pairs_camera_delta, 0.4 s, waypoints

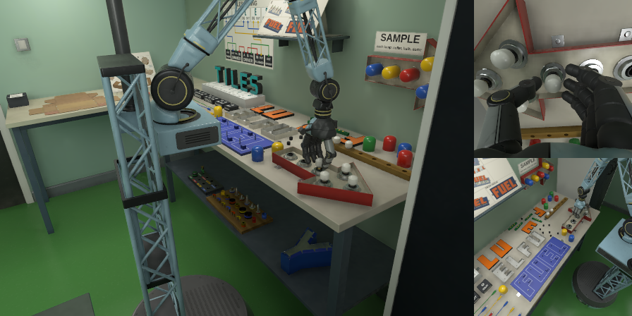R 320 8 1274, 4 91 41, -39 -36 85, 41, tips 0 -34 176, 30 31 178, 0 31 178, -30 31 178. Camera 630, -4 -91 -42

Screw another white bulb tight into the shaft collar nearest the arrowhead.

position x=+0 y=+0 z=-1 rotation rx=-1.7 ry=-45.4 rz=-20.7 grip=-1 thumb thumb_x=+0 thumb_y=-1 thumb_z=+0 index index_x=+0 index_y=+0 index_z=+0 middle middle_x=+0 middle_y=+0 middle_z=+0 ring ring_x=+0 ring_y=+0 ring_z=+0
